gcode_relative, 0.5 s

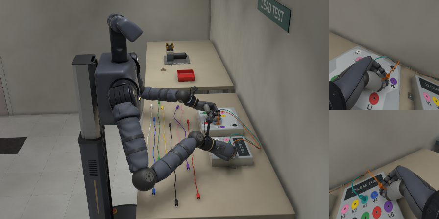R 546 -145 73, 45 65 -61, 80 -59 -4, 1, tips 14 35 124, 16 58 125, 7 44 65, -10 42 58, -21 41 53. L 533 183 75, 45 -68 -58, -83 -56 0, 1, tips 13 -35 124, 16 -58 125, 7 -44 66, -10 -42 59, -21 -40 53. Base. Camera 196 -1634 1008, 3 90 -43, 100 -4 -2

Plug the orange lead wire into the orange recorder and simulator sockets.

T1 G91 G1 X0.0 Y0.0 Z0.0 A0.0 B0.0 C0.0 S0.0
T1 M100 (thumb) 0.7 1.6 -1.1
T1 M100 (index) 0.6 -0.4 -1.0
T1 M100 (middle) 0.1 -0.1 0.1
T2 G91 G1 X0.0 Y0.0 Z0.0 A0.0 B0.0 C0.0 S0.0
T2 M100 (thumb) -0.2 -0.8 -0.9
T2 M100 (index) 0.5 1.8 -0.7
T2 M100 (ring) 0.1 0.2 1.2
T2 M100 (little) -0.3 0.0 0.9
